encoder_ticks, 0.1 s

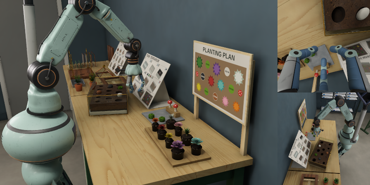R joints -16 26 107 -1 44 -22, 457 134 154, -1 1 -100, 78 63 0, 38, tips 0 -27 147, 23 14 147, -23 13 147. Torso joints 317. Base. Camera 60 -1293 626, 27 91 -32, 95 -30 -4
1864,2342,3261,2034,2544,1797,38,0,-27,147,23,14,147,-23,13,147,317,0,0,2048

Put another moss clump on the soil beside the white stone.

1929,2376,3227,2038,2537,1742,38,0,-26,147,23,14,147,-23,13,147,317,0,0,2048
